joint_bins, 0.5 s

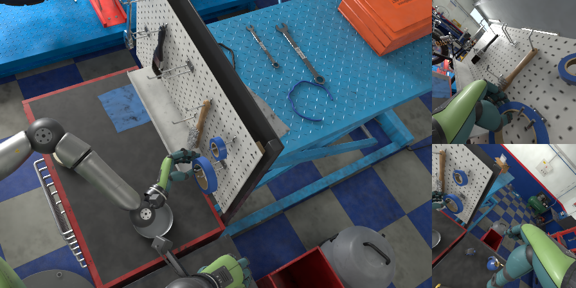R joints 159 60 -109 90 -80 104 -143, 427 -384 544, 0 0 -100, 98 -21 0, 96, tips 15 -12 123, 21 106 124, 4 106 125, -13 107 122, -28 104 102. L joints 104 -6 -113 81 -164 94 9, 679 -117 316, 91 -40 -8, -40 -89 -20, 15, tips 16 -31 124, 23 -62 126, 4 -61 125, -12 -57 121, -27 -59 109. Camera 225 -374 1401, 44 21 -88, 69 -70 18

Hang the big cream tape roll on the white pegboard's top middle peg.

128 128 128 128 128 128 128 255 128 128 128 128 128 128 128 128 128 128 128 128 128 128 128 137 141 127 168 135 149 133 101 127 136 128 127 120 128 128 119 128 128 115 128 128 116 128
